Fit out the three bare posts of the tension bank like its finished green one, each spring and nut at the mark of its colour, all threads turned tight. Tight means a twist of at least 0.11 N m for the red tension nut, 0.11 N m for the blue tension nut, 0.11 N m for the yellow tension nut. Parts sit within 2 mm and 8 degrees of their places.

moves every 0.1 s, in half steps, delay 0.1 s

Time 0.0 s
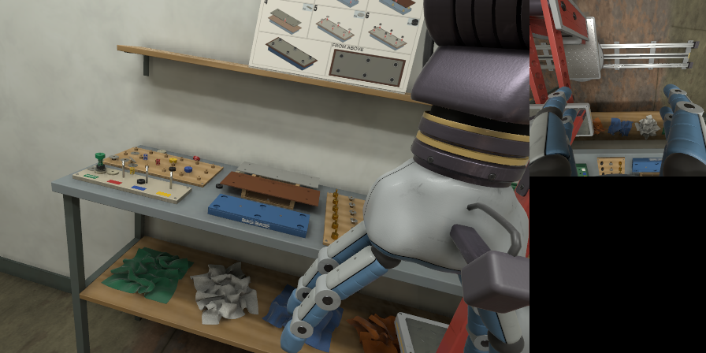C521 R532550297499600500402499520126t518426647i518574647m482574647r482426647e615463335

hold
R498494506
R497486516
R495470536
R494454559
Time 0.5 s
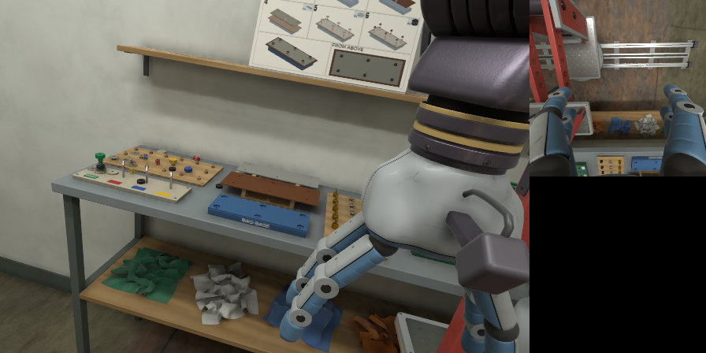C521 R531548299499600500402499520126t518426647i518574647m482574647r482426647e615463335

R494434584
R494420603
R496418618
R497426627
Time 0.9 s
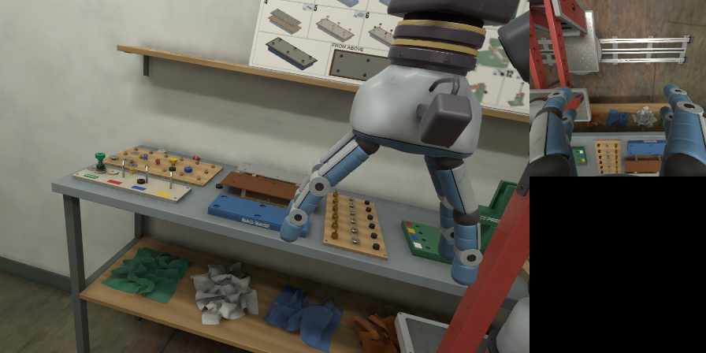C521 R530532320499600500402499520126t518426647i518574647m482574647r482426647e622461342

R498442636
R500464645
R503482648
R509494650
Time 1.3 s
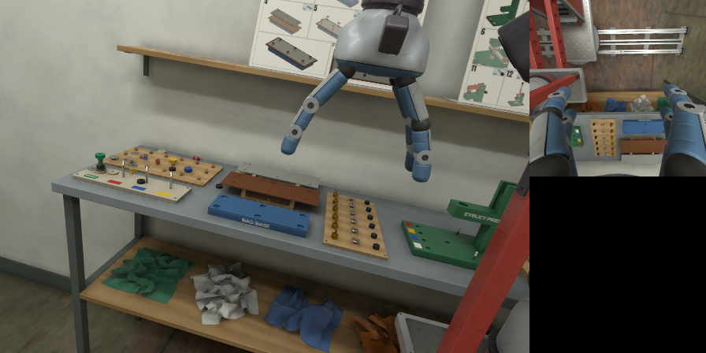C521 R530523348499600500402499520126t518426647i518574647m482574647r482426647e624461346

R519498649
R530502650
R547506641502500501500
R565512632
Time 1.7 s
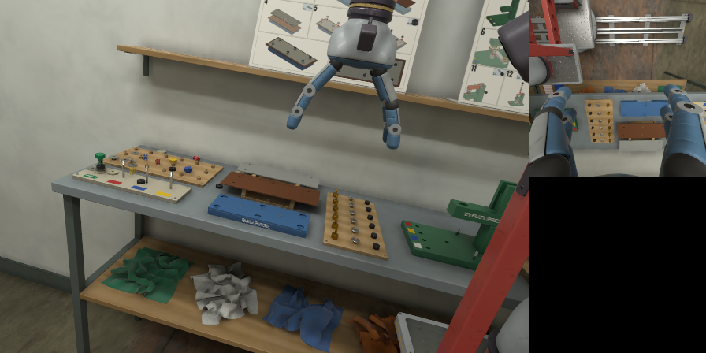C521 R534523375499600500402499520126t518426647i518574647m482574647r482426647e625461348

R590520611
R612532590
R628538564
R636544548
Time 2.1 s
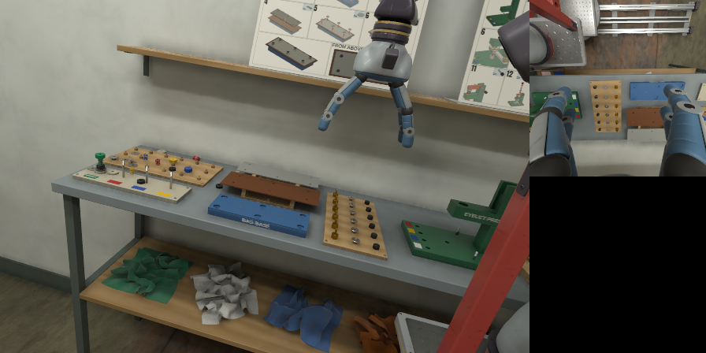C521 R553528396499600500402499520126t518426647i518574647m482574647r482426647e633460348

R641546533
R642548522501500498500
R644548510
R644548502
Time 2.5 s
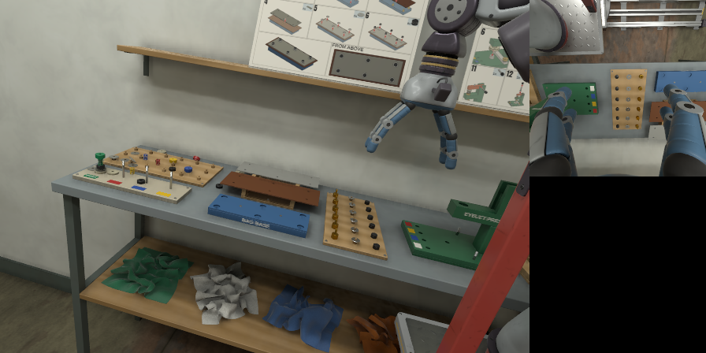C521 R581537402499600499402499520126t518426647i518574647m482574647r482426647e646460337

R642546491
R638544481
R630542475
R620538471
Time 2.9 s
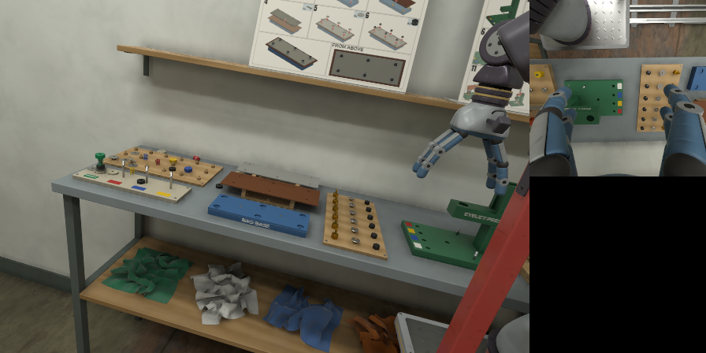C521 R610546400499600500402499520126t518426647i518574647m482574647r482426647e651464320

R608532472
R599524473
R583518478
R568512484
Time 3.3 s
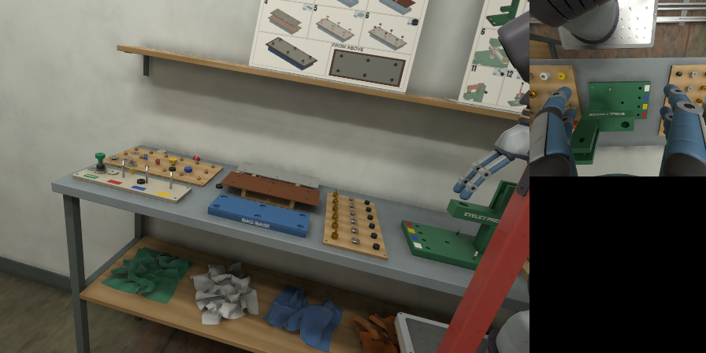C521 R631552395499600500402499520126t518426647i518574647m482574647r482426647e643468305

R549508491
R533502496
R518502497
hold
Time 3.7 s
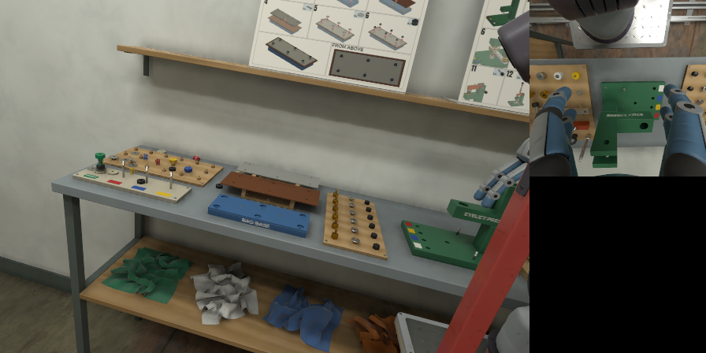C521 R640553393500600500402500520126t518426647i518574647m482574647r482426647e634469302

hold
hold
hold
B500503500
B500508500
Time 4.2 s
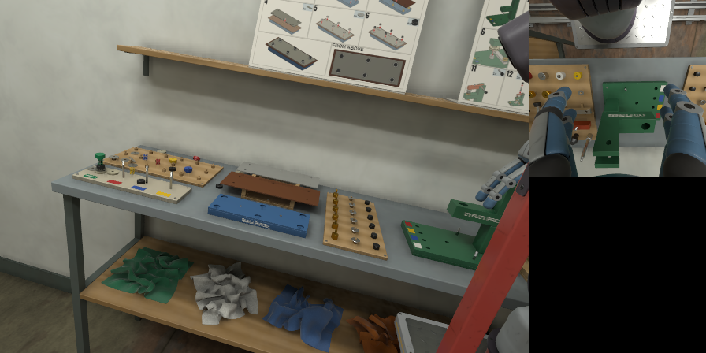C521 R640553393500600500402500520126t518426647i518574647m482574647r482426647e634469302

B500515500
B500520500
B501526500
B501531500
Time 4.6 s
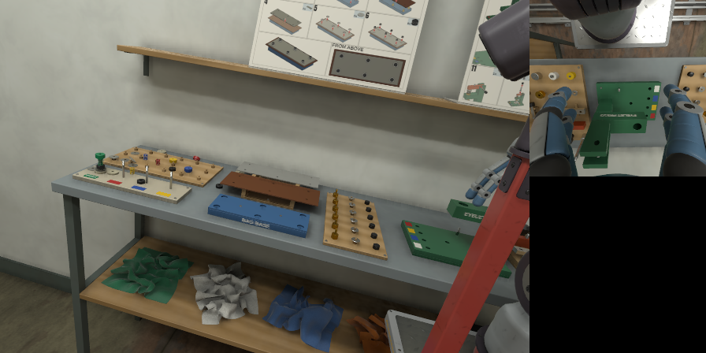C521 R634553395500600500402500520126t518426647i518574647m482574647r482426647e629469303

B500537500
B500542500
B501547500
B501552500
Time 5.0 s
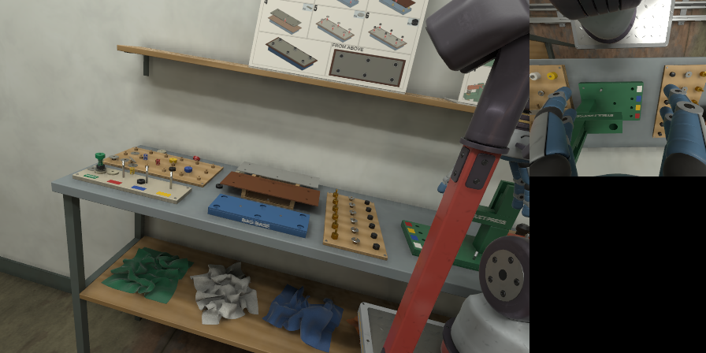C521 R619553398500600500402500520126t518426647i518574647m482574647r482426647e615469306

B500556499
B500560499
B501563500
B501567500
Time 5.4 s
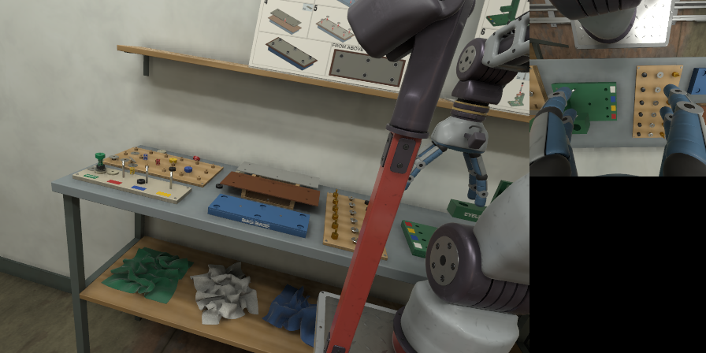C521 R597553403500600500402500520126t518426647i518574647m482574647r482426647e594469310

B501570500
B501573499
B501575500
B500577500
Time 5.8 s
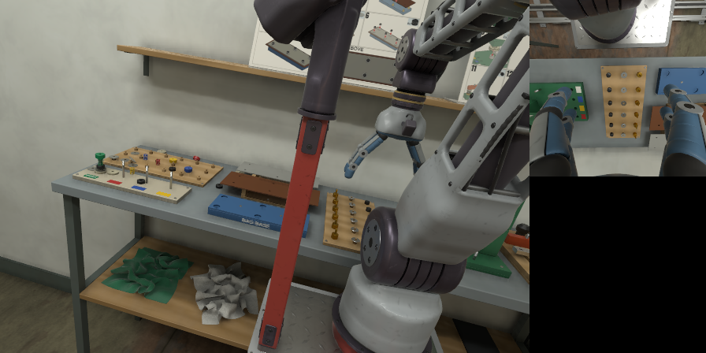C521 R569553409500600500402500520126t518426647i518574647m482574647r482426647e566469317

B501578500
B501579499
B501580499
B500580500
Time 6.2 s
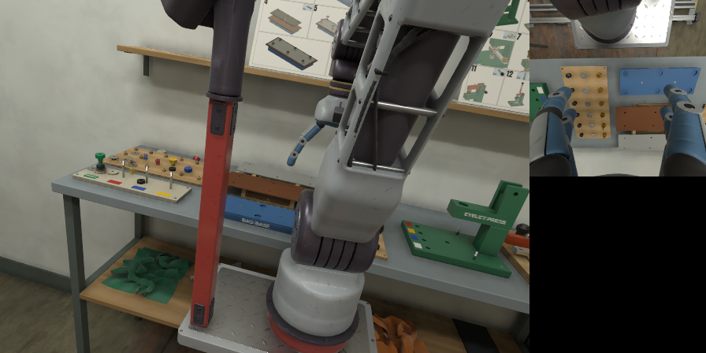C521 R538553415500600500402500521126t518426647i518574647m482574647r482426647e536469323

B501580500
B501578500
B501577500
B500576500
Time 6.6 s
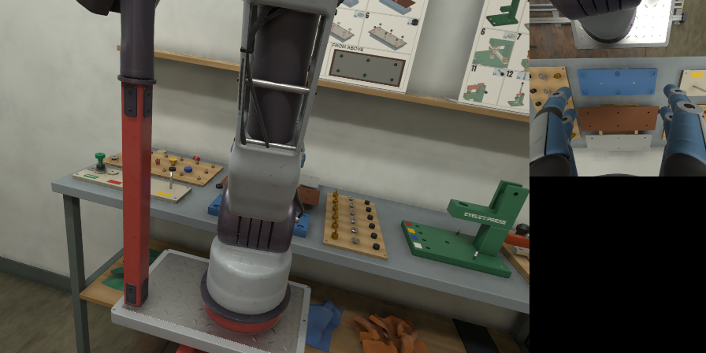C521 R503553423500600500402500521126t518426647i518574647m482574647r482426647e496469332

B500574500
B501572499
B501568499
B500565500
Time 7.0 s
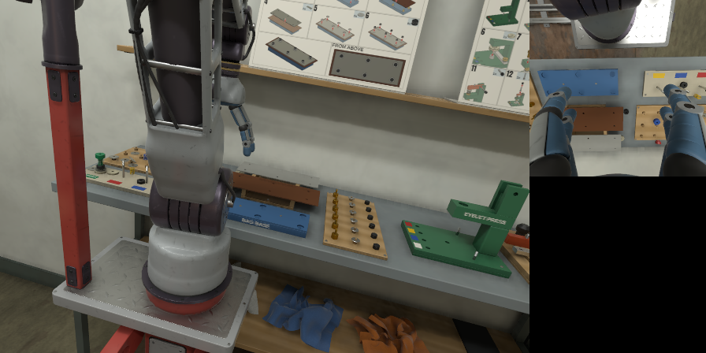C521 R477553429500600500402500521126t518426647i518574647m482574647r482426647e474469336

B500562500
B501558500
B501554500
B500549500
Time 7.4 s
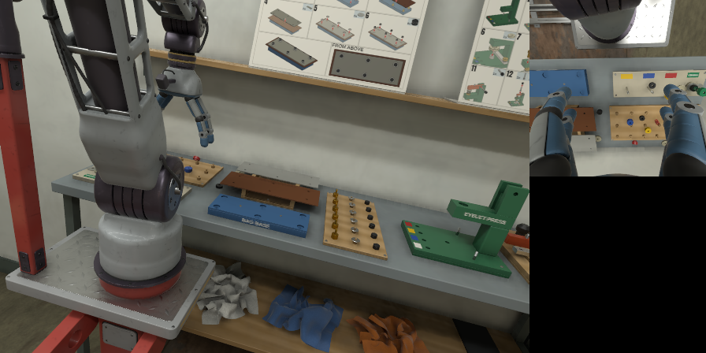C521 R453553434500600500402500521126t518426647i518574647m482574647r482426647e449469342

B500544500
B500539500
B500534500
B500528500
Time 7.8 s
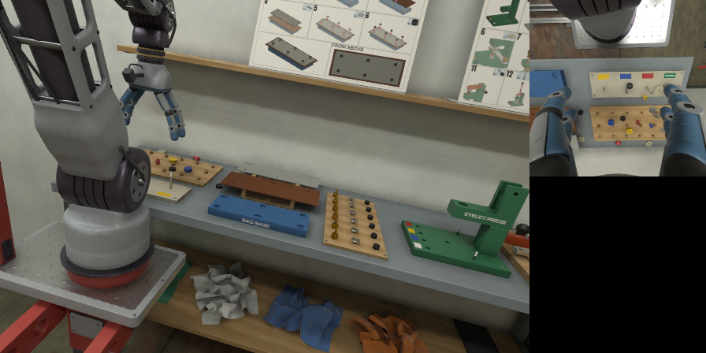C521 R436553438500600500402500521126t518426647i518574647m482574647r482426647e431469346

B501522500
B500517500
B500512499
hold
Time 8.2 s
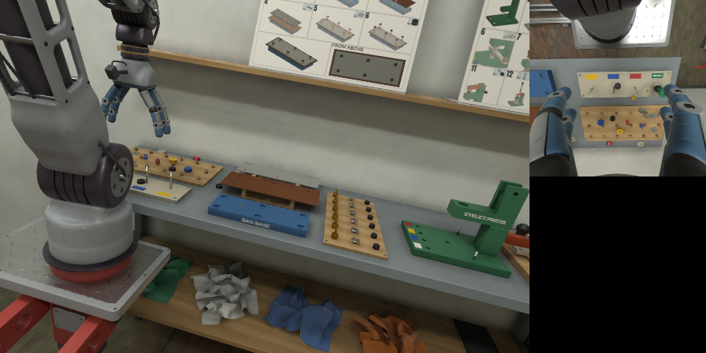C521 R428553439500600500402500521126t518426647i518574647m482574647r482426647e422469348

hold
hold
hold
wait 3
Re501508498
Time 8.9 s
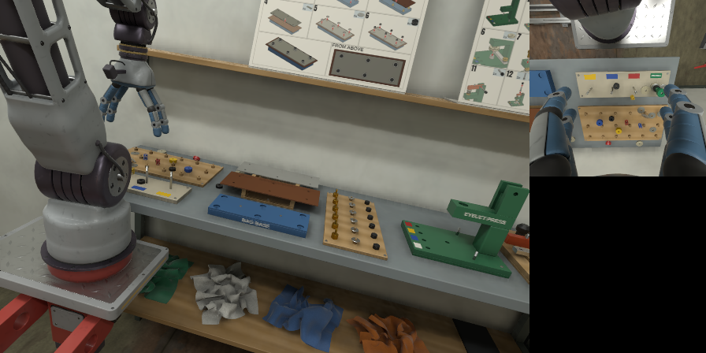C521 R427553440500600500402500521126t518426647i518574647m482574647r482426647e421469348

R500498500e501516496
Re499522496
Re499524496
Re499528496
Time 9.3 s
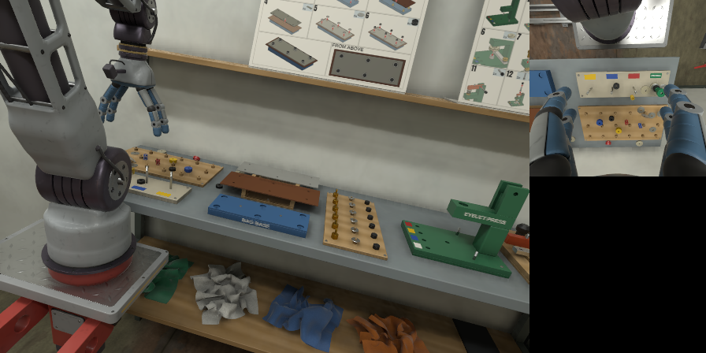C521 R427553440500600500402500521126t518426647i518574647m482574647r482426647e421472348

Re499532496
Re499534496
Re499538496
Re501540496
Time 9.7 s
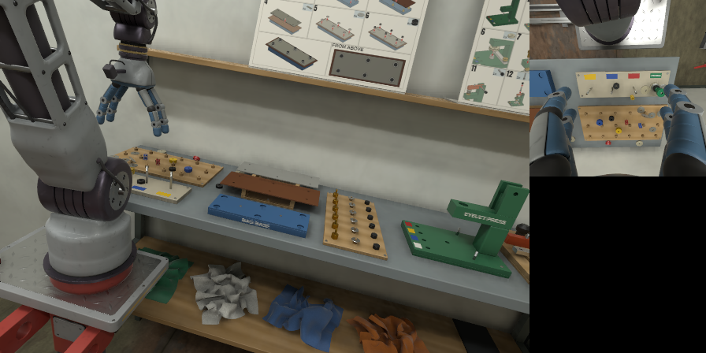C521 R427553440500600500402500521126t518426647i518574647m482574647r482426647e421480346

Re501542498
Re500542500
Re500542500
Re499542502
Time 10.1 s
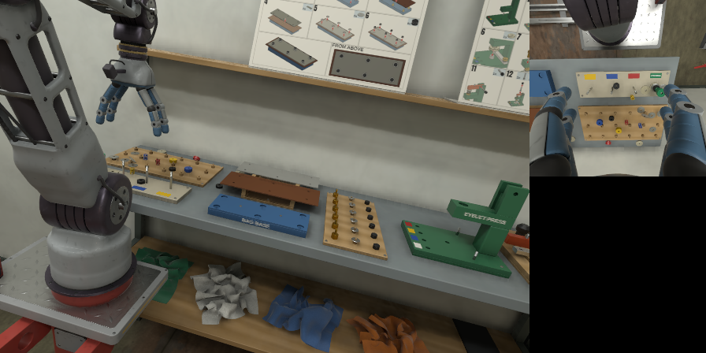C521 R427553440500600500402500521126t518426647i518574647m482574647r482426647e421486346

Re499542502
Re499542504
Re499540504
R499500502e498538506
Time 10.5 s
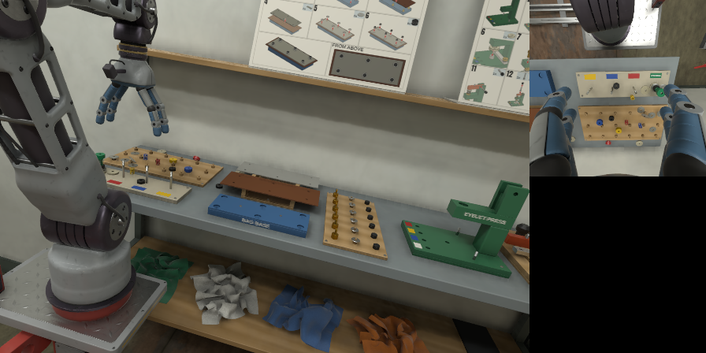C521 R427553440500600500402500521126t518426647i518574647m482574647r482426647e420497346

Re498538506
Re498538506
Re498538506
Re498538508
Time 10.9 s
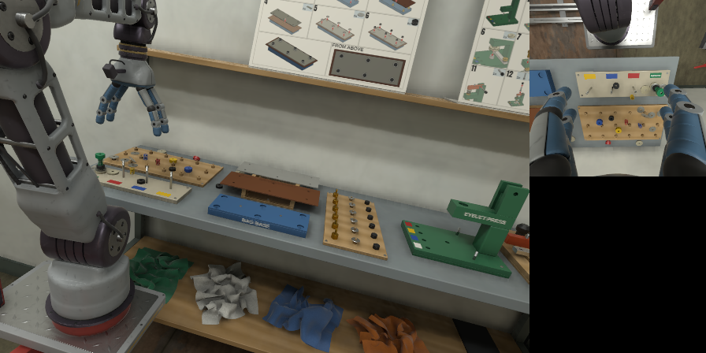C521 R427553440500600500402500521126t518426647i518574647m482574647r482426647e420503347

Re498538508
Re498538508
Re497536510
Re497536510
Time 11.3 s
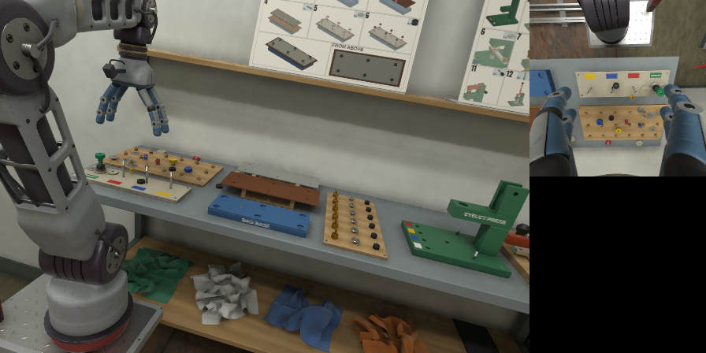C521 R427553440500600500402500521126t518426647i518574647m482574647r482426647e420512349

R500502500e498530508
Re498524506
Re498518506
hold
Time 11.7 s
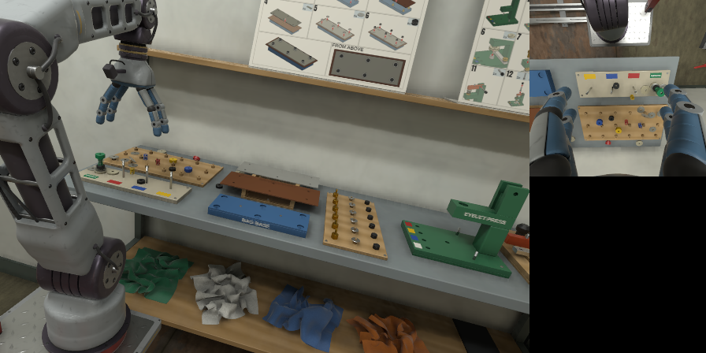C521 R427553440500600500402500521126t518426647i518574647m482574647r482426647e419518350

Re499512504
R500502500
hold
hold
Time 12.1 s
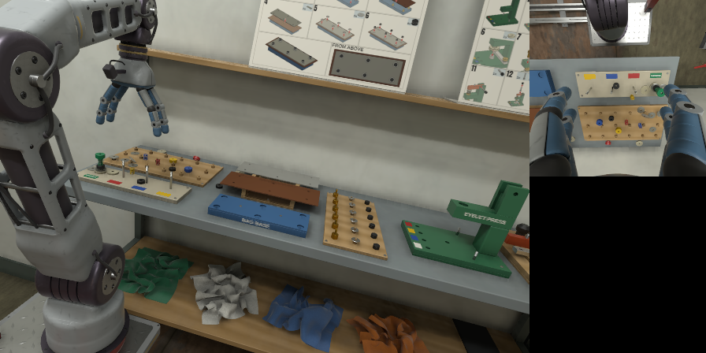C521 R427553440500600500402500521126t518426647i518574647m482574647r482426647e419519351

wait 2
Rt500504502i500498501m500498501r500502501
Rt500530509i500488505m500488505r500512505
Rt500563509i500466510m500466510r500534510
Rt500589494i500443508m500443508r500557508
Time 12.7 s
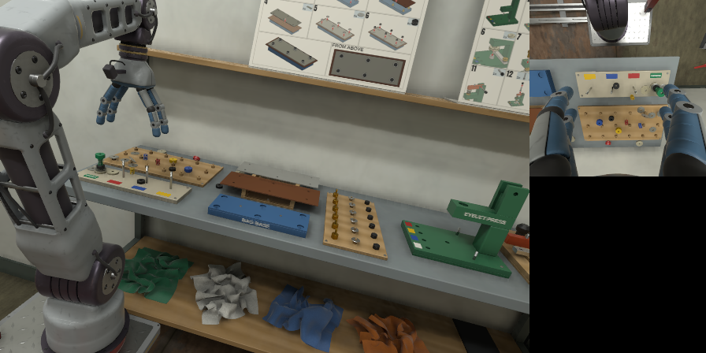C521 R427553440500600500402500521122t518433650i518571648m482571648r482429648e419519351

Rt500585477i500445504m500445504r500555504
Rt500554477i500463500m500463500r500537500
Ri500481498
Rt499516489i500490499m500497499r500503499
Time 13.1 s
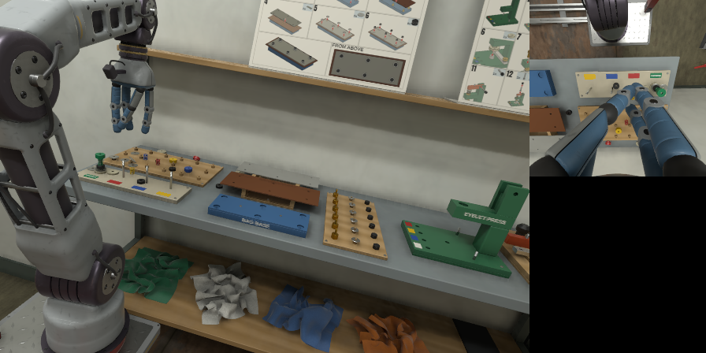C521 R427553440500600500402500521000t518520645i518529658m482515656r482485656e419519351

Rt497506495i500474491m500496494r500504494
Rt489494500i500475477m500496479r500504479
Rt486484501i500480459m500496461r500504461
Rt486481501i500484456m500503459r500497459
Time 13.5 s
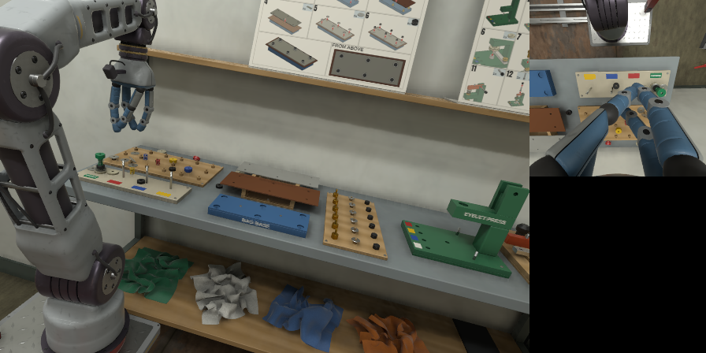C521 R427553440500600500402500521000t515520645i518526654m482506650r482494650e419519351

Rt492483501i500491468m500505471r500495471
Rt496490500i500503486m500503489r500497489
Ri500503495m500503497r500497497
Rt499499500m500502498r500499498
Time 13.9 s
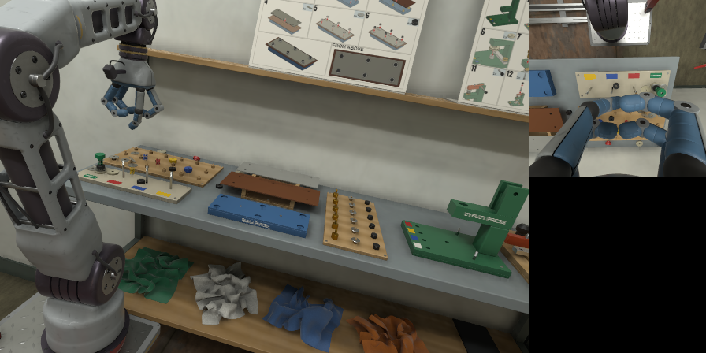C521 R427553440500600500402500521000t501499645i518512611m482510611r482490611e419519351

R503498503500504500500t500501500i500500498m500501497r500499497
R511496510499514502500
R525496521498530506500
R539500536499552510500t500501501i500499499
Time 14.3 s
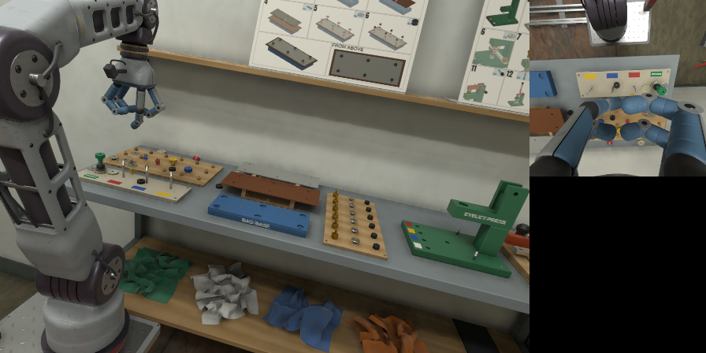C521 R429552441499600499404499527000t500500645i518512609m482511608r482489608e418518353

R552500546500570513500t500500501
R559502552500580515500
R562500556502584513500
R562500556505584512500
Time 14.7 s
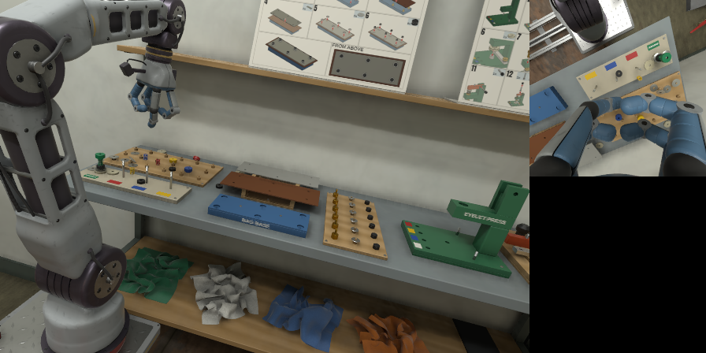C521 R439552450490599502429491570000t500500646i518512608m482511608r482489608e415515366

R561500553508584513500
R561502553511586512500
R561508553511586510500
R561520553512586508500
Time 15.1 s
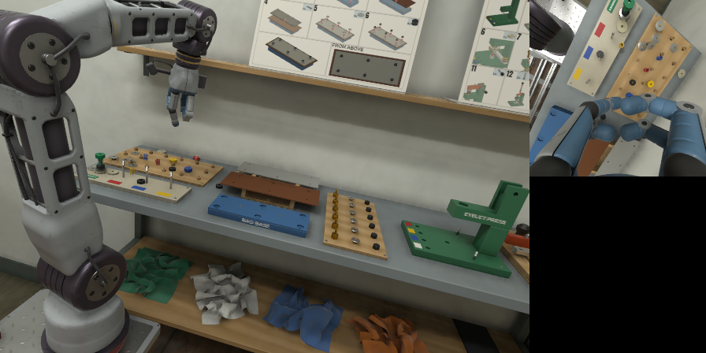C521 R449552461485598513474483595000t501500646i518511608m482511608r482489608e415514372

R559536552513586506500
R559554552514586502500
R558566554515586500500
R556572554515586499500
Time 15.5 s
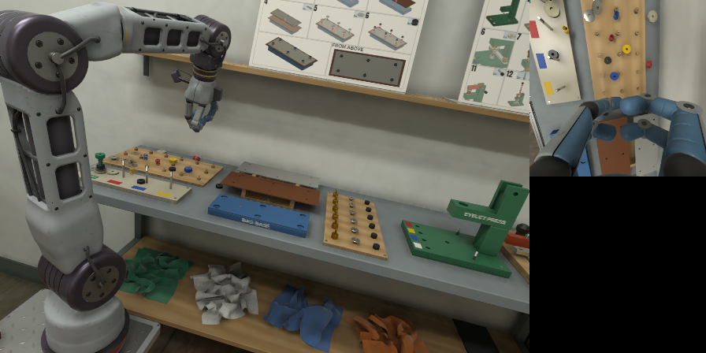C521 R463561473495595530540474588000t501500646i518511608m482511608r482489608e416514376

R556572554516586497500
R554570553515586492500
R554570555513586492500
R550568554514582490500
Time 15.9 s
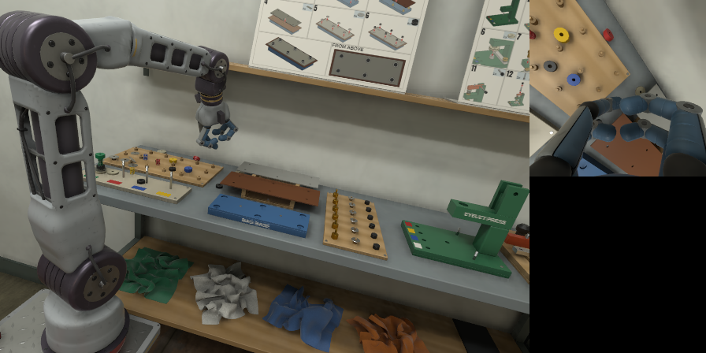C521 R474573483514592536578467553000t501500646i518511608m482511608r482489608e419514379

R544560548511570491500
R529544533507550492500
R517526520504530493500
R506510508
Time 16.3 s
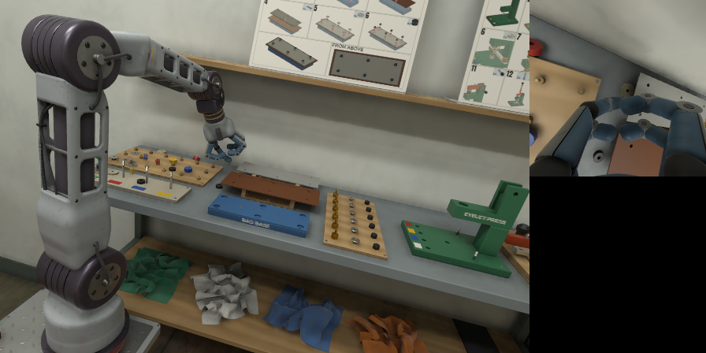C521 R484585493536588530592460505000t501500646i518511608m482511608r482489608e424513390

hold
R500500500
hold
R500502500
R498512499
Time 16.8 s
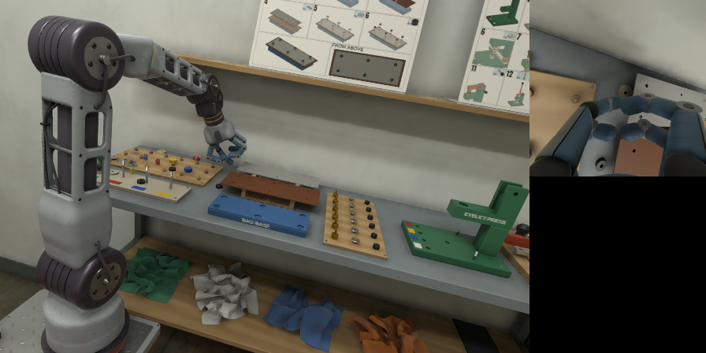C521 R485586494539587530591459502000t501500646i518511608m482511608r482489608e424513390

R498522499
R496530499
R498528499
R508520502
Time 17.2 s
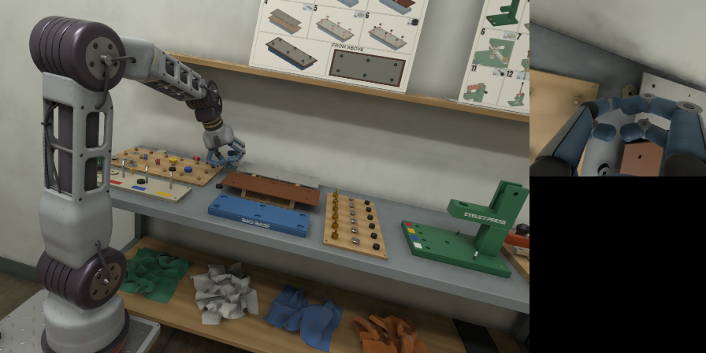C521 R484591494538587530591459503000t501500646i518511608m482511608r482489608e424513391

R522508505
R529500507
R529498507
R527500507
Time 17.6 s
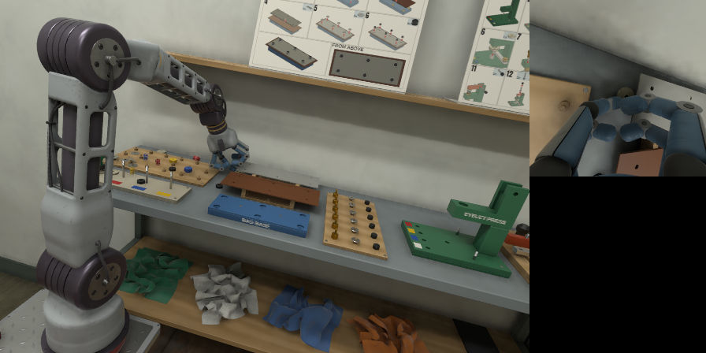C521 R488592495538587530591459503000t501500646i518511608m482511608r482489608e426514393

R527500507
R520502504
R508508502
R500508500
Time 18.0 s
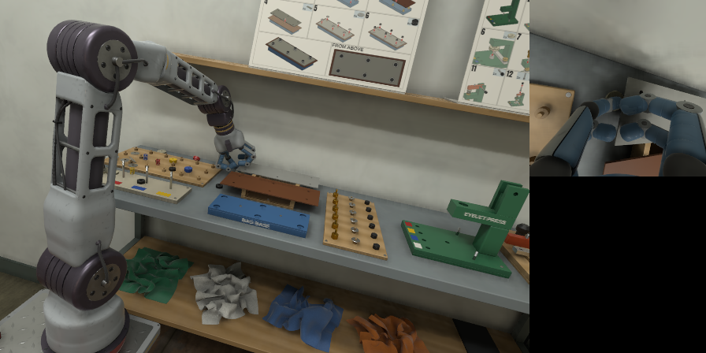C521 R493592496538587530591459503000t501500646i518511608m482511608r482489608e427514396

R500508500
R500506500
Rt499498502
R494504498t499497502
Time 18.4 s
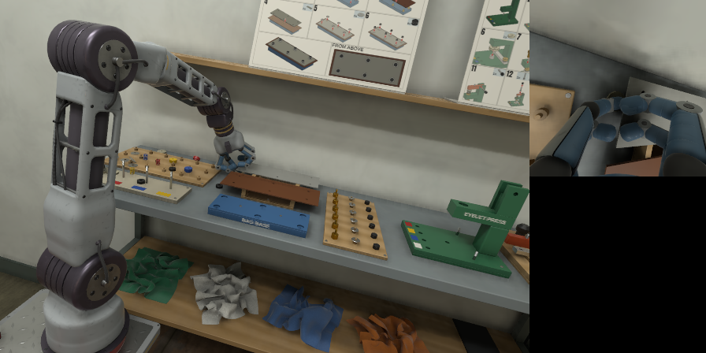C521 R493593496539587530591459503000t501503645i518511608m482511608r482489608e427514396

R489504496t499496502
R483504494t499494502
R482502496t499493503
R482502496t499492503
